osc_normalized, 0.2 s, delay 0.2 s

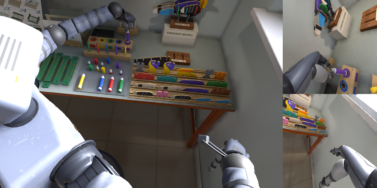R 436 -427 994, 0 0 -100, 100 0 0, 96, tips 15 -12 123, 21 106 124, 4 106 125, -13 107 122, -28 104 102. L 741 365 928, 6 23 -97, -100 2 -5, 2, tips 15 -35 124, 16 -59 126, 7 -44 64, -10 -43 58, -21 -41 52. Base. Camera 79 -320 1649, 44 34 -83, 69 -72 6

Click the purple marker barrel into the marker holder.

[0.000, 0.000, 0.000, 0.000, 0.000, 0.000, -1.00, 0.000, 0.000, 0.000, 0.000, 0.000, 0.000, 0.000, 0.000, 0.000, 0.000, 0.000, 0.000, 0.000, 0.000, 0.000, 0.000, 0.000, -0.005, 0.000, 0.000, 0.000, 1.00, 0.000, 0.000, 0.000, 0.000, 0.000, 0.000, 0.000, 0.000, 0.000, 0.000, 0.000, 0.000, 0.000, 0.000, 0.000, 0.000, 0.000, 0.000]
